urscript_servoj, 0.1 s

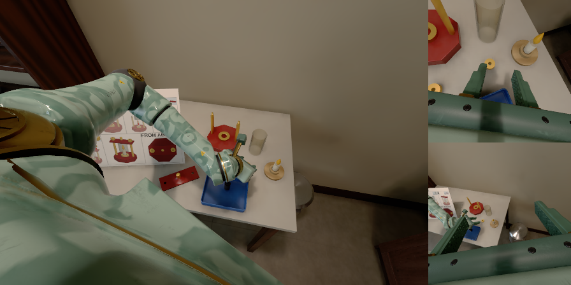R joints 86 67 -30 129 -106 92 -10, 374 -202 1448, 62 60 -50, 74 -67 11, 110. L joints 65 39 -115 112 22 -75 -55, 434 156 907, 68 -9 -73, -12 -99 0, 42. Torso joints 459. Base. Head 37 53. Camera 91 44 1488, 48 36 -80, 60 -80 0
servoj([1.5052, 1.1631, -0.5211, 2.2595, -1.8570, 1.6056, -0.1797]) # right
rq_move(0) # right
servoj([1.1345, 0.6869, -2.0104, 1.9480, 0.3855, -1.3135, -0.9626]) # left
rq_move(157) # left
set_torso([0.459])
set_base([0.000, 0.000, 0.0000])
set_head([0.6375, 0.9288])

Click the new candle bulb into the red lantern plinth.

servoj([1.5040, 1.1637, -0.5203, 2.2592, -1.8558, 1.6044, -0.1805]) # right
servoj([1.1463, 0.5600, -1.9536, 1.8213, 0.4782, -1.3381, -0.9746]) # left
